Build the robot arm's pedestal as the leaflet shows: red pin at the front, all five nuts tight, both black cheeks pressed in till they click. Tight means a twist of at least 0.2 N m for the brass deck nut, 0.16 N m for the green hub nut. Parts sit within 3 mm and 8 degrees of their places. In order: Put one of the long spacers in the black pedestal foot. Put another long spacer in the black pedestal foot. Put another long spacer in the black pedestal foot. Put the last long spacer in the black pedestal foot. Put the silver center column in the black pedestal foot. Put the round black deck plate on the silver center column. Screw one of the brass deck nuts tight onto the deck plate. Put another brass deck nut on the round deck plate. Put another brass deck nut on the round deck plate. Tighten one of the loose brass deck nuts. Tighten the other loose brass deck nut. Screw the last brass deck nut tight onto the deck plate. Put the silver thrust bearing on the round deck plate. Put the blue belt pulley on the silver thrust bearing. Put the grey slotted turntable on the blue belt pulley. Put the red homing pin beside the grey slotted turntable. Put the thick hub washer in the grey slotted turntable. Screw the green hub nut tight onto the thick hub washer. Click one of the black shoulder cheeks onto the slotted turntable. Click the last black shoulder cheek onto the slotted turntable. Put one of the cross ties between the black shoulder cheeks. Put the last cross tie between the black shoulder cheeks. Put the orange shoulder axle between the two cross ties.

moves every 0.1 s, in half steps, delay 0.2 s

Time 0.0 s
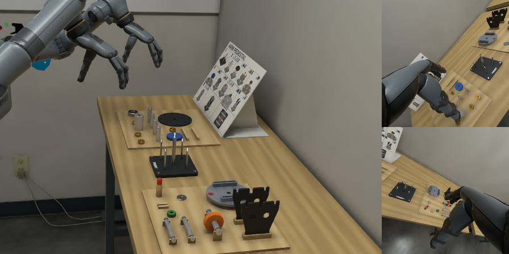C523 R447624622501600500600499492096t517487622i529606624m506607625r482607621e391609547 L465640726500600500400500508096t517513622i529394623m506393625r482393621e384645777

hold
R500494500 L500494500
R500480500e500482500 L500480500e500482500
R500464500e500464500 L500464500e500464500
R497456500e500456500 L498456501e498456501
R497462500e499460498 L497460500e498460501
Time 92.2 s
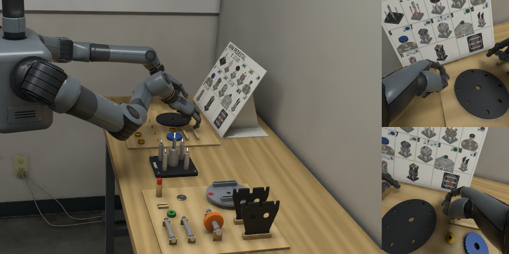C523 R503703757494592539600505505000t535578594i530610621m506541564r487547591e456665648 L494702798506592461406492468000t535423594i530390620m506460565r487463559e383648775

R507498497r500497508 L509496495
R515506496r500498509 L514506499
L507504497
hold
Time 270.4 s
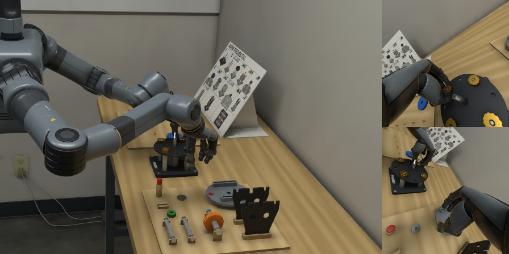C523 R516682624500600499560500580040t516518623i526575625m506575625r487540567e438641543 L505691688502600501412503452019t516474624i525439625m506439625r487460566e424666743

L500502500500512500500t504467488i499514494m500515493
L500502500500518500500t503471489m500515493r500500497e492492519
L500502500500526500500r500500497
L500502500500532500500t503469487i499516494m500516492
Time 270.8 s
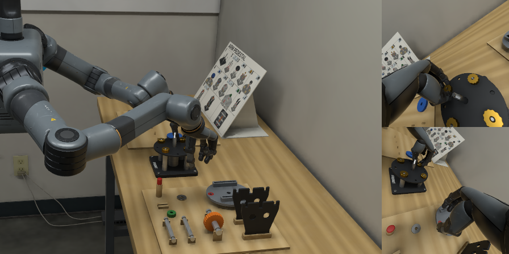C523 R516682624500600499560500580040t516518623i526575625m506575625r487540567e438641543 L505691688502600501409502458015t517471624i525439625m506440625r487460564e423665745

L500500500500534500500r500500497
L502500499500534500500t502469488m500515493
L500500497499536498500t503470488i499518493r500499497
L500500497499534498500
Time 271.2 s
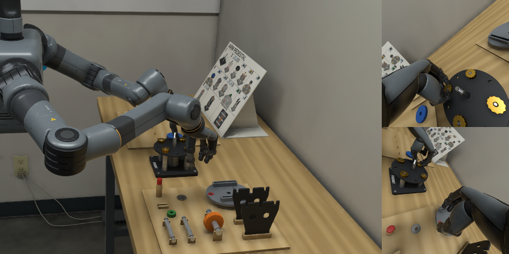C523 R516682624500600499560500580040t516518623i526575625m506575625r487540567e438641543 L505692688502600501402502480014t517470623i525438625m506442624r487460560e420664750

L499500496500532500500
L499500496500530500500m500511494r500499499
L499500496500526500500
L499500496500518500500
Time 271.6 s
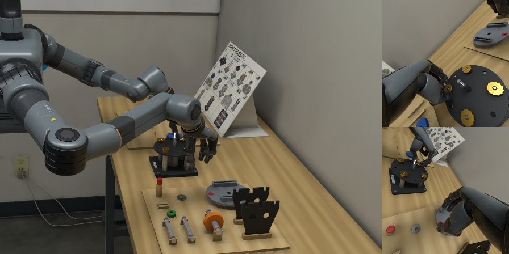C523 R516682624500600499560500580040t516518623i526575625m506575625r487540567e438641543 L505692688502600500400502504013t517470623i525437625m506444624r487459558e417662755

L499500496500512500500r500499499
L499500496500510500500
L499500496500508500500
L499500496500508500500e499492506
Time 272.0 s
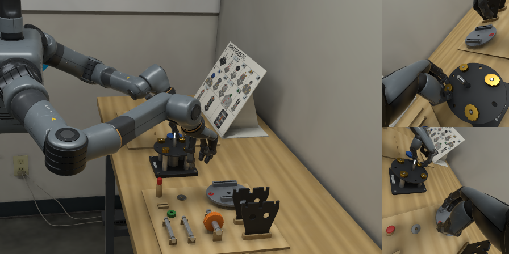C523 R516682624500600499560500580040t516518623i526575625m506575625r487540567e438641543 L505692688502600500401502516013t518470623i525437625m506444624r487458557e416661756

L498500494500510500500e501490507
L498500494500510500500
L499500493498510501500t500470488i498520492m500510495
L499500493498510501500
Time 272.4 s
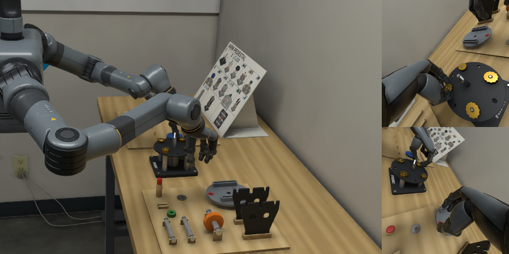C523 R516683624500600499560500580040t516518623i526575625m506575625r487540567e438641543 L505692688502600500402502521013t518470623i525437625m506444624r486457557e416659758

L498500494499510498500
L498500494500510500500
L498500494500510500500
L498500494500510500500
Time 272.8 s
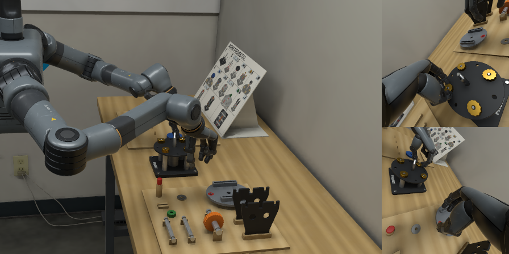C523 R516682624500600499560500580040t516518623i526575625m506575625r487540567e438641543 L505692688503600499404503527013t518470623i525437625m506444624r486457557e416659758

L498500494500510500500
L498500494500510500500
L498500494498510501500
L498500494498510501500t499471488
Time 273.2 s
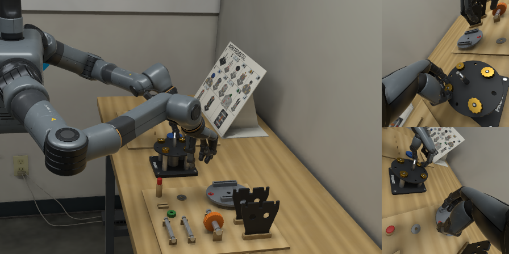C523 R516682624500600499560500580040t516518623i526575625m506575625r487540567e438641543 L505692688503600499406503533013t518470623i525436625m506444624r486457557e415658759

L498500494500510500500
L498500494500510500500
L498500494500510500500
L499500498500500500500
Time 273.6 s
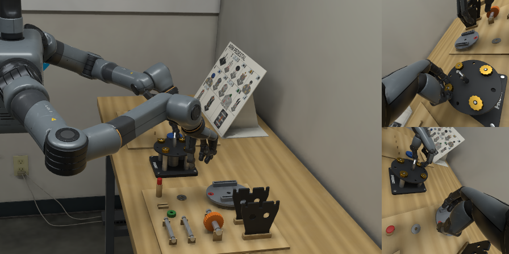C523 R516682624500600499560500580040t516518623i526575625m506575625r487540567e438641543 L505692688502600499408503538013t518470623i525436625m506444624r486457557e415657760

hold
hold
Lt498471488i498521492m500509496
hold
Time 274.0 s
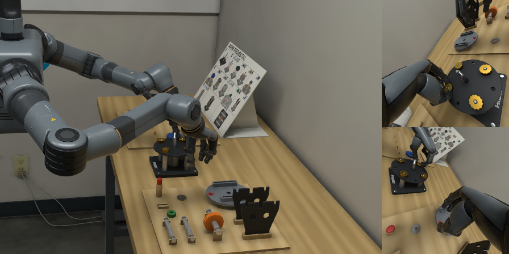C523 R516682624500600499560500580040t516518623i526575625m506575625r487540567e438641542 L505692688503600499408503539013t518470623i525436625m506444624r486457557e415657760

hold
L500500497500504500500
L500500497500510500500
L499500498500514500500
L500500497500518500500
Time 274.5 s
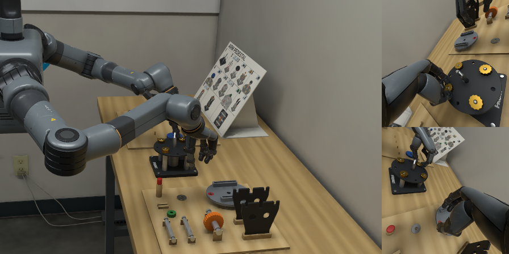C523 R516682624500600499560500580040t516518623i526575625m506575625r487540567e438641543 L505692688503600499408503540013t517470623i525436625m506444624r486457557e415657760

L500500497500518500500
L500500497500518500500
L496500495498518501500t508477492i498525490m500504499
L493502495500518503500t510484494i498518493m500508495
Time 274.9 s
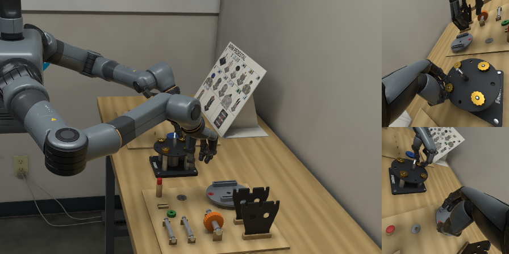C523 R516682624500600499560500580040t516518623i526575625m506575625r487540567e438641543 L506691689503600499413503550000t509460619i525437625m506449622r486457557e416655761

L492502496500514500500m500510494
L491504495t509483493i498518494m500511494
hold
Lt507487495i499516495m500509495
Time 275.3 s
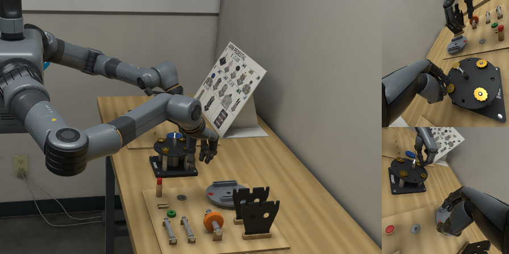C523 R517683624500600499560500580040t516518623i526575625m506575625r487540567e438641543 L506691689503600499419504558000t512455619i525439625m506448623r486457557e416654761

Lt507488496r500500501
L489504493t506493498i499512496m500506497r500501502
L489502493t504505501i500502498m500495499r500501505
L489498493t505517503i501492499m500487500r500502508
L489496493500500503500t505521504i501490499m500484500r500502508
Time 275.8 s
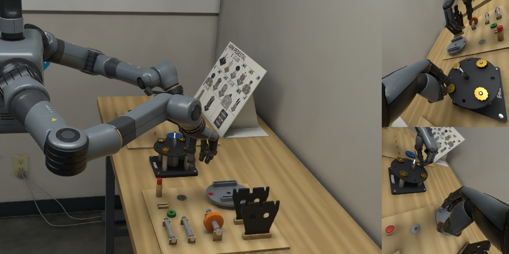C523 R517683624500600499560500580040t516518623i526575625m506575625r487540567e438641543 L506691689504600499419504559000t511456620i525439625m506446624r487458559e416654761

L491496495500500503500t506522504i501490500r500501505
L496498498t505517503i500495501
Lt502506501r500500501
L503498503t500499500i500501500
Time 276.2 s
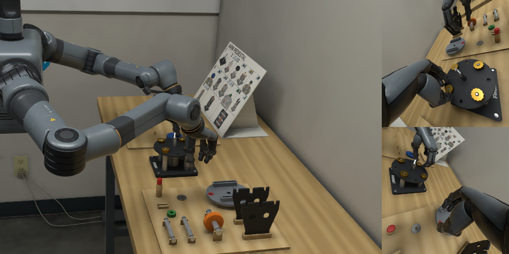C523 R516682623500600499560500580040t516518623i526575625m506575625r487540567e438641542 L505690688502600499419503559032t517479624i526429625m506430624r487460566e416654761

Lt499496500
Lt499496500
Lt499498500
hold
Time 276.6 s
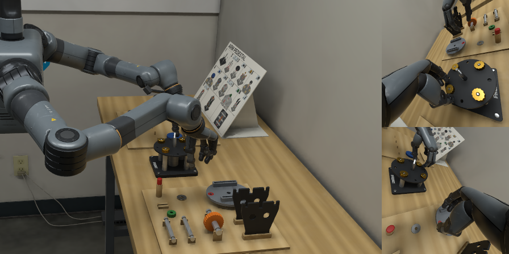C523 R516682624500600499560500580040t516518623i526575625m506575625r487540567e438641542 L505690688502600498419503559032t517478624i526430625m506430624r487460567e416654761

L500500500
L499504498501500502500
L496508495504500505500
L495508494503486503500
L499504496501468502500
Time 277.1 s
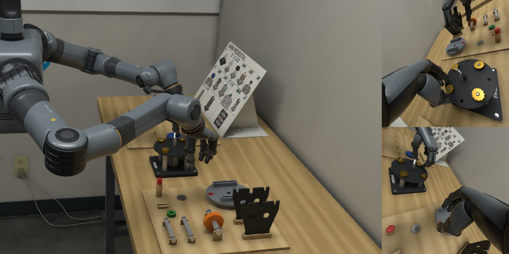C523 R516682624500600499560500580040t516518623i526575625m506575625r487540567e438641543 L505690688501600499419501559030t517477624i526430625m506430624r487460567e417653761

L499504498499472498500
L498504501497486497500
L498506501
hold
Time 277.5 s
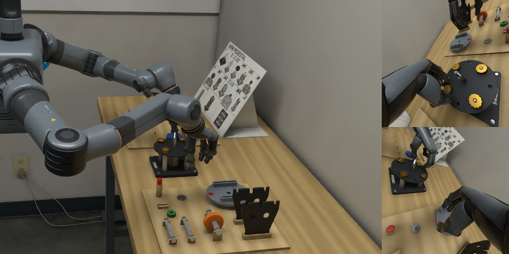C523 R516682624500600499560500580040t516518623i526575625m506575625r487540567e438641543 L504691687501600500410501545030t517477624i526430625m506430624r487460567e416656760

hold
Lt500498499i500501500
Lt500494500i500505500m500504501
hold
Li500505500m500504500
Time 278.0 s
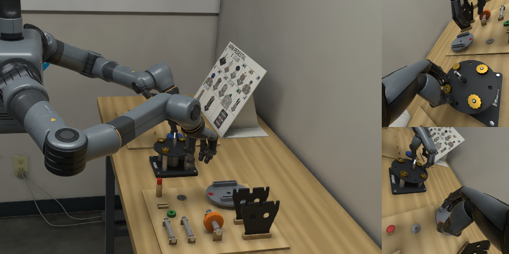C523 R516682624500600499560500580040t516518623i526575625m506575625r487540567e438641543 L504692687501600499410501544028t517476623i525431625m506430624r487460567e416656760

Lt500495500i500505500m500506500
Lt500494500i500505500m500506500
Li500505500
Lt501491498i500504499m500503498r500500499
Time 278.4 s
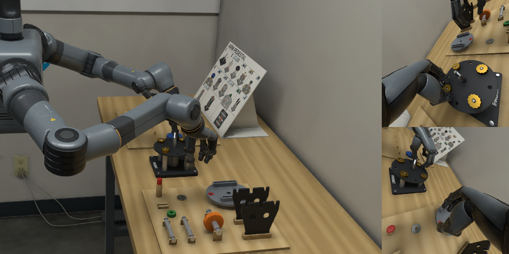C523 R516682624500600499560500580040t516518623i526575625m506575625r487540567e438641543 L504691687501600499410501544018t516472624i525437625m506437625r487460567e416656760

Lt502479493i499509497m500508496r500500497
Lt504469487i499514494m500513493
Lt504468486i499515494m500514493r500500497
Lt504468487i499516494m500516493r500500497
Lr500500497
Lr500500497
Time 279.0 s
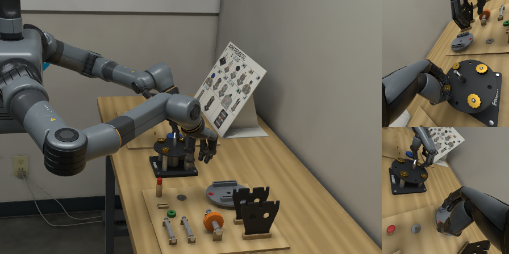C523 R516682624500600499560500580040t516518623i526575625m506575625r487540567e438641543 L504692687501600499410501544014t517469624i525438624m506438624r487460563e416656760

Lr500500497
hold
Lr500499497
hold
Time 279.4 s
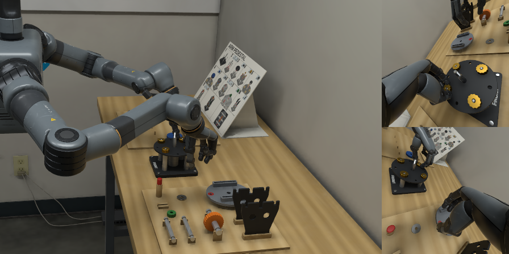C523 R516682624500600499560500580040t516518623i526575625m506575625r487540567e438641543 L504692687501600499410501544014t517469624i525438624m506438624r487460559e416656760

L500502500500504500500
L500502500500510497500r500499499
L500502500499516498500
L500502500500520500500
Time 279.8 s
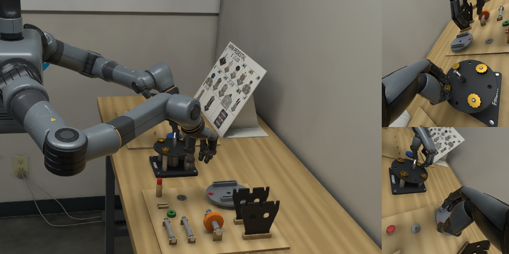C523 R516682624500600499560500580040t516518623i526575625m506575625r487540567e438641543 L504692687501600499411502545014t517469624i525438624m506438624r487459557e416656760

L502502499500526500500
L502502499500532500500
L500502500500536500500
L500502500500536500500t500469487i499517494r500499500
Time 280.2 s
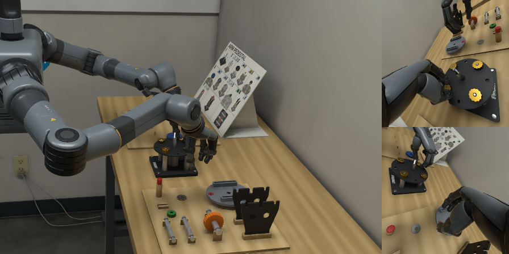C523 R516682624500600499560500580040t516518623i526575625m506575625r487540567e438641543 L504691687501600499419502559014t519469624i525438625m506438624r487458557e416654761

L500502500500536500500
L500502500499534498500
L500502500499532498500t496469487m500513494
L500502500500532500500
